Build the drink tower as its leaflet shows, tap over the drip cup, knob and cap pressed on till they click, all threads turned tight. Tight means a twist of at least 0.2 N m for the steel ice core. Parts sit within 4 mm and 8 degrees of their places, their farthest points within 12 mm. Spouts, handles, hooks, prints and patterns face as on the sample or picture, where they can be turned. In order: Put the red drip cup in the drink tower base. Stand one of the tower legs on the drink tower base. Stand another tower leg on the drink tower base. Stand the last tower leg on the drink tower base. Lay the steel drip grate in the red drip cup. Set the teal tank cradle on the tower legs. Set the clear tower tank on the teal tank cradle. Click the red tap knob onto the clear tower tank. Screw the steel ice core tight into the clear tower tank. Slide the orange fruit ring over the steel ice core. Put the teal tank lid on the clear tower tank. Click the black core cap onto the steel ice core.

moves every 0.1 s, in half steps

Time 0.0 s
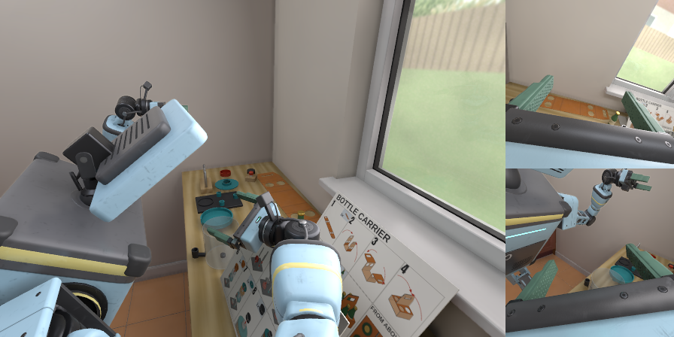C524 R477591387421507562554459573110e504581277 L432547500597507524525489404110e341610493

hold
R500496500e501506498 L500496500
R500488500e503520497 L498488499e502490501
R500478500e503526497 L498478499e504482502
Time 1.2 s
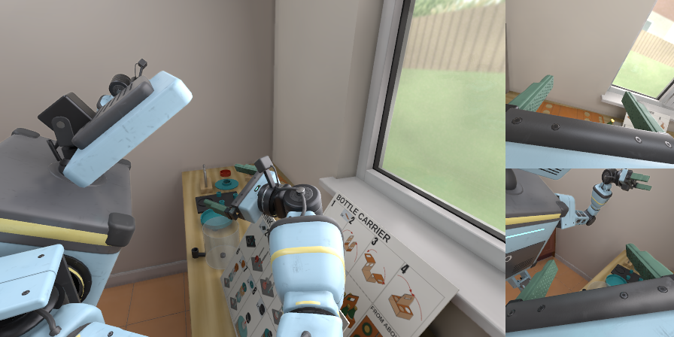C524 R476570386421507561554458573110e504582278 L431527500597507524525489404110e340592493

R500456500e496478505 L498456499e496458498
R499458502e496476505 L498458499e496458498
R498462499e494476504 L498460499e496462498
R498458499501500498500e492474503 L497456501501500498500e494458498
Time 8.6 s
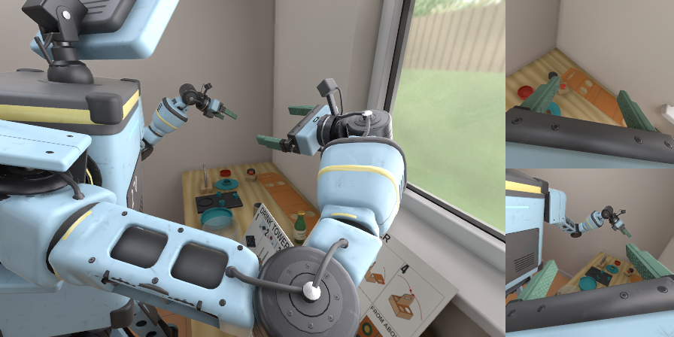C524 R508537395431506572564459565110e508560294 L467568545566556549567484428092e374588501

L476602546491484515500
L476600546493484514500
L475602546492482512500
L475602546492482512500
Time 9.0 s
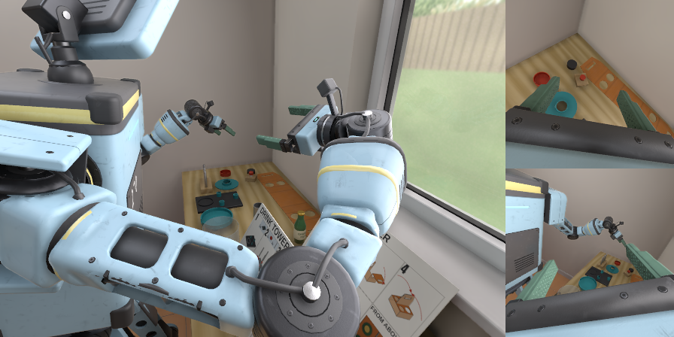C524 R508537395431506572564459565110e508560294 L461591556554565553577487438092e372593497

L476602544493484514500
L476600544493484514500
L476600544491484515500
L476600544491484515500
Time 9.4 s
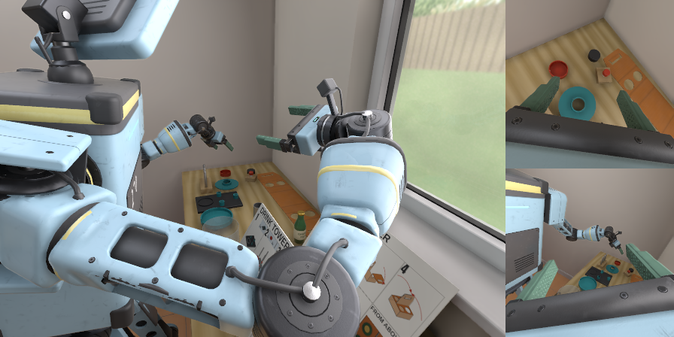C524 R508537395431507572564459565110e508560294 L456613566540574555585492448092e373596495

L476596544492484512500
L476590544494486511500
L473582543496488511500
L472572541497492508500
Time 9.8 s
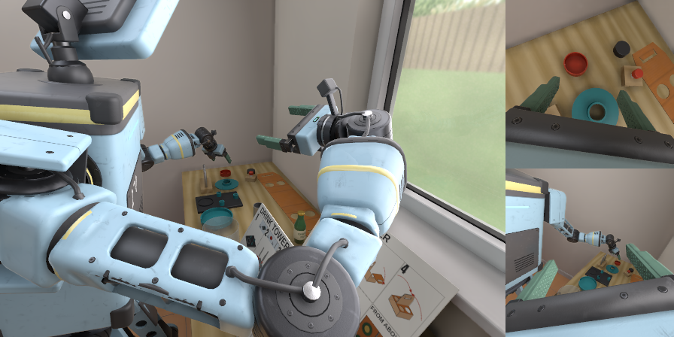C524 R508537395431507572564459565110e508560294 L450633575527579555591498458092e377597495

L473558538498494505500
L478542534499496503500
L481528526498498501500
L486516517
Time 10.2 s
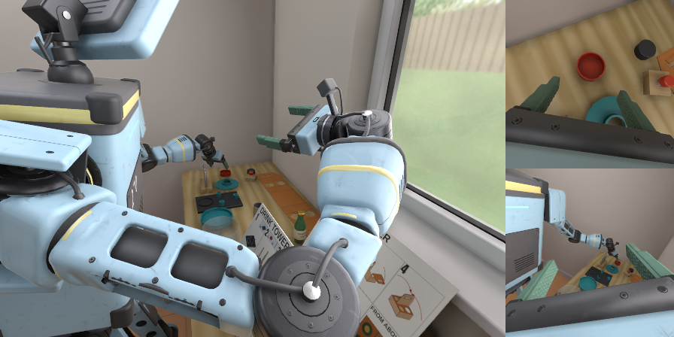C524 R508537395431507572564459565110e508560294 L445643583523581554592500461092e380596496

L491510510
hold
L499500503
hold
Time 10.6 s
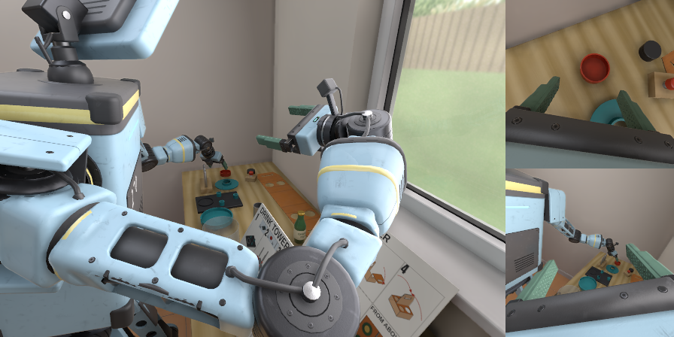C524 R508537395431506572564459565110e508560294 L444644584523581554592500461092e381596497

L500500500
hold
L503506503
L507512510
L514522518
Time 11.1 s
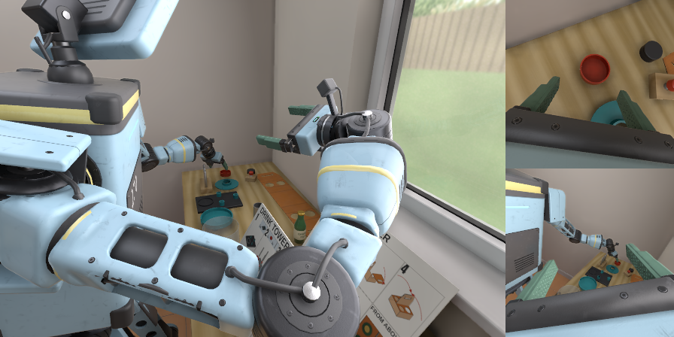C524 R508537395431506572564459565110e508560294 L445645585523581554592499461092e382596497

L519530527e540486517
L523540536501500502500e558480518
L526542539e575476517
L525542532e581474514
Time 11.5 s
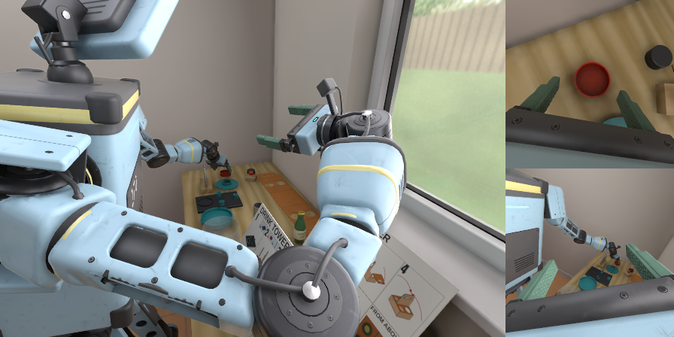C524 R508537395431507572564459565110e508560294 L449654592523581554592500461092e395592500

L520532530
L516524521
L512514512
L504510505
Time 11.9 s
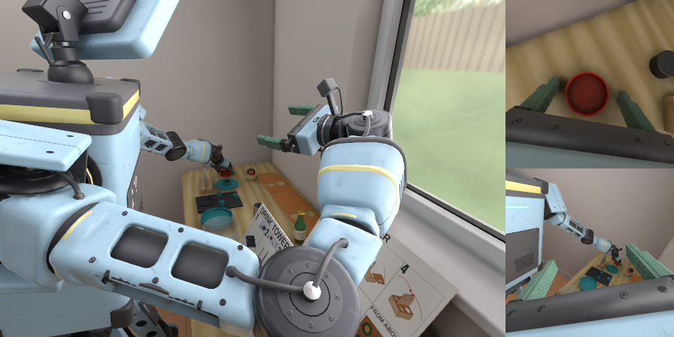C524 R508537395431507572564459565110e508560294 L453659597523581554592500461092e412585502

hold
hold
L500500500500500500460
L500500500500500500460
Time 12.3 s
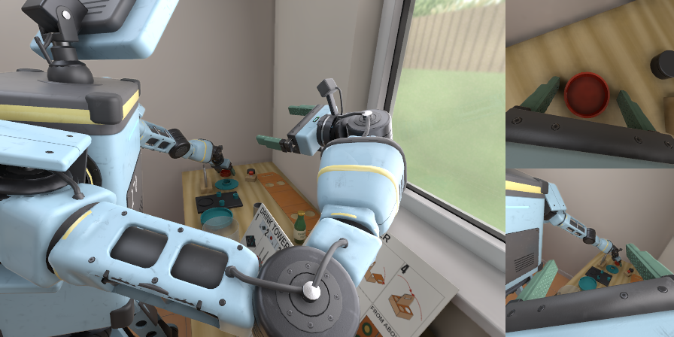C524 R508537395431507572564459565110e508560294 L452660598523581554592500461087e414583503

L500500500500500500460
L500500500500500500460
L500500500500500500490
L500500500500500500490
L500500500500500500490
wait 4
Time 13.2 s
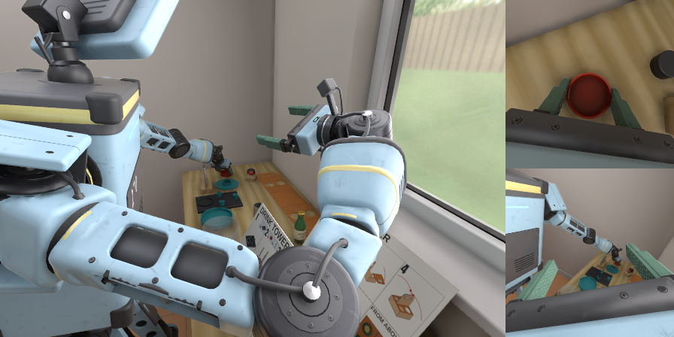C524 R508537395431506572564459565110e508560294 L453660598523581554592500461063e414583503

L498494501
L498486501
L497474499
L495460494500502500500
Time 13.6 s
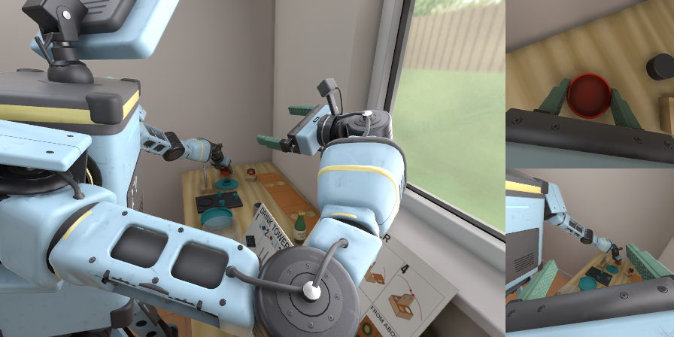C524 R508537395431506572564459565110e508560294 L452656597523581554592500461063e408586502

L493448484500506500500e411512507
L489440474500508500500e404500510
L483436462499514498500e398490508
L478428451499518498500e393478506
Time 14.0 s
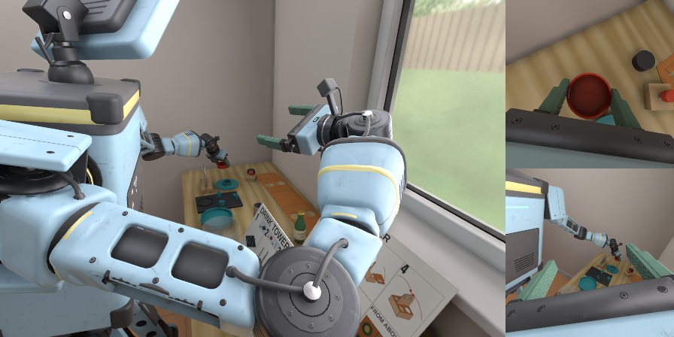C524 R508536395431507572564459565110e508560294 L450642591527581553589500454063e388587504

L475424439499522498500e396480498
L472424432498524501500e403486488
L470430428500524500500e413490482
L472440423500524500500
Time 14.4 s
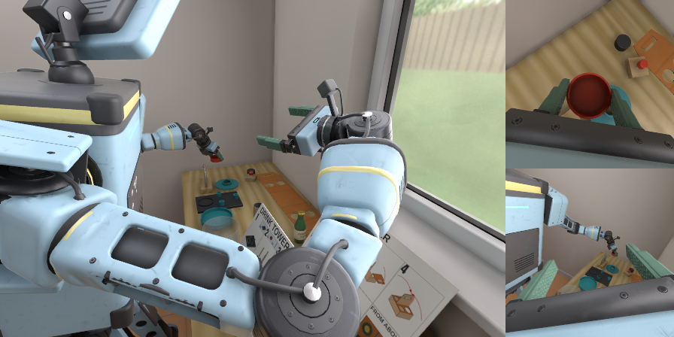C524 R508537395431506572564459565110e508560294 L444627575536581547579501439063e366584502

L472456414500522500500
L473474405500520500500
L473488400499518498500
L474498398500518500500
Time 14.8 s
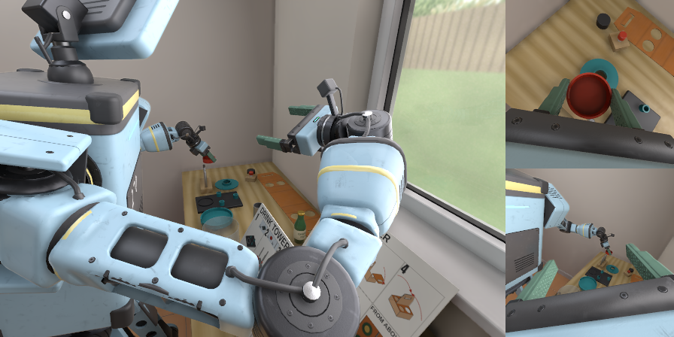C524 R508537395431506572564459565110e508560294 L439622554542581541569501428063e351586493

L476510397500518500500
L479520400500518500500
L482534405499518498500
L484548411497516499500
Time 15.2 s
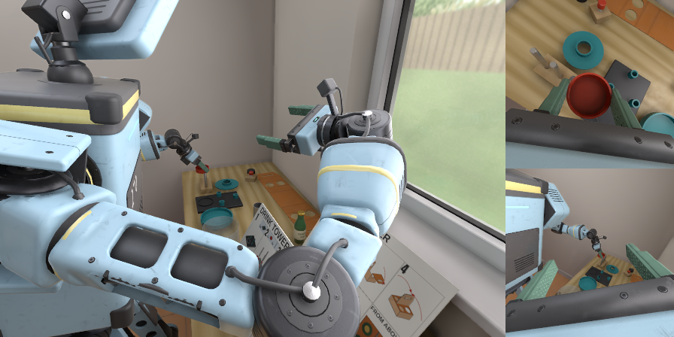C524 R508537395431506572564459565110e508560294 L434627532547581535559500419063e341590480

L487560416498516501500
L491568421500518500500
L493566431500516500500
L495554445500512500500
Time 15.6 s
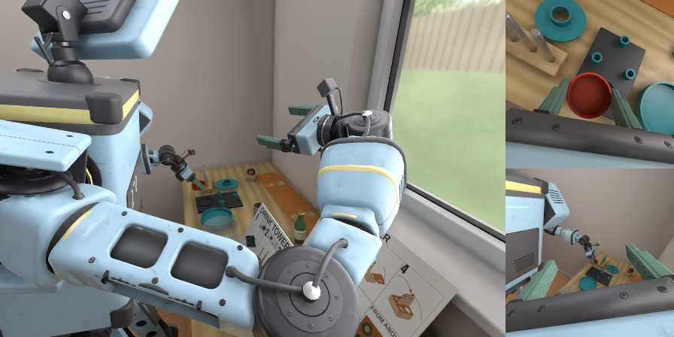C524 R508537395431506572564459565110e508560294 L432641516551581529549501413063e335593468

L496538460500510500500
L496524476
L497514488500502500500
L500506496
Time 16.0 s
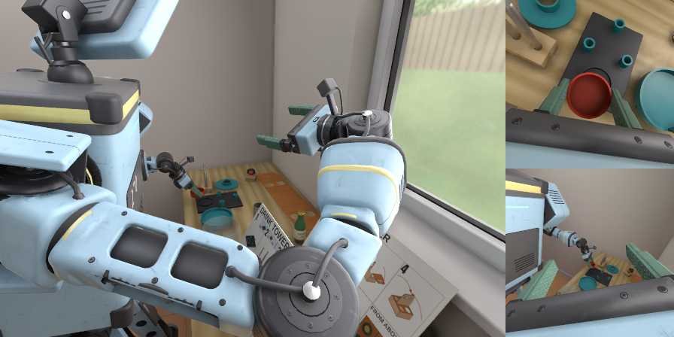C524 R508537395431507572564459565110e508560294 L431646511552581528546501411063e333594464

hold
hold
L500500500
L506506499
L515514500
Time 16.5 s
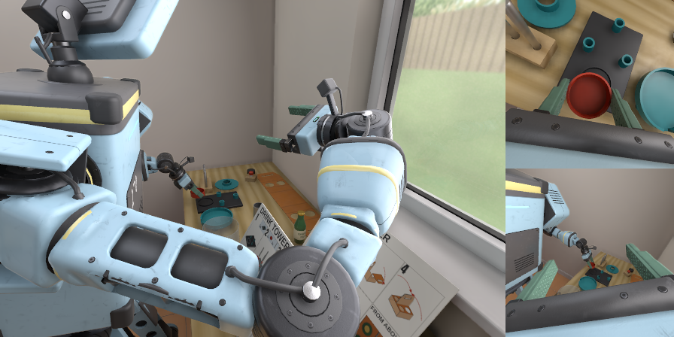C524 R508537395431506572564459565110e508560294 L432646511552581528546501411063e334595464

L527526501
L534534502
L531530501e527516516
L522520499e516508512
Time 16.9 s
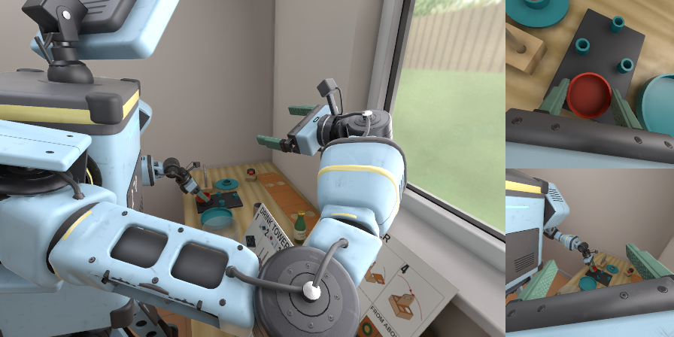C524 R508537395431506572564459565110e508560294 L438653512552581528546501411063e340600466

L509508500e506504504
L503500501497502499500e504504498
Le502502499
L500500500500500500500
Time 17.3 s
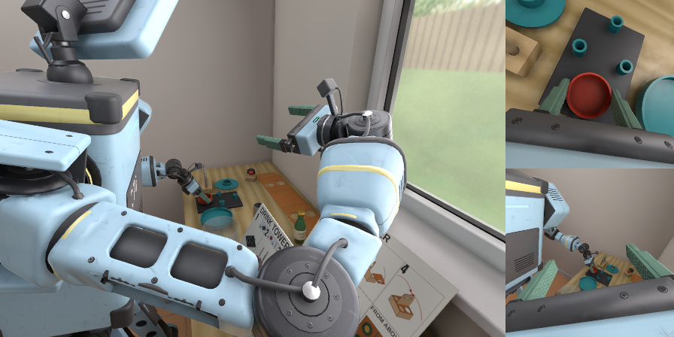C524 R508537395431506572564459565110e508560294 L440654512552581526545499411063e341600466

hold
hold
hold
L500504500
